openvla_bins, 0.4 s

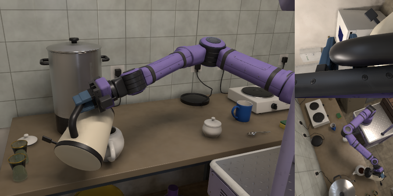R -212 19 830, -87 39 -29, 8 72 69, 23. Camera 611, 2 -93 -36

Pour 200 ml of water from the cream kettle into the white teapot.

131 118 133 114 126 132 1
